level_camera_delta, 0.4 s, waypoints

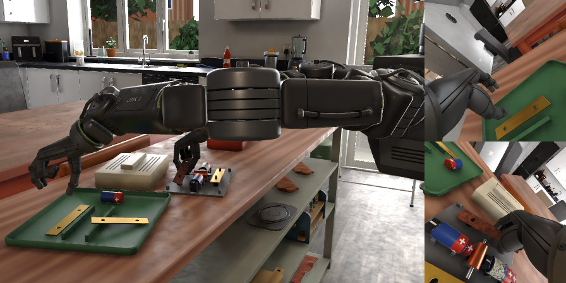R -62 320 1008, 0 100 0, -98 0 20, 0, tips 13 35 102, 19 49 104, 5 42 101, -8 34 50, -18 33 45. L -299 272 749, -20 98 3, 97 21 -15, 43, tips 13 -12 105, 19 -67 105, 5 -67 105, -9 -34 56, -18 -32 50. Camera 346, 0 23 97, 100 -1 0

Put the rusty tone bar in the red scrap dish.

R499478500500500500500t502516493i498488496m500497498r500500498l500501498 L500500500500500500499t500500500i500500500m500500500r500500499l501500499
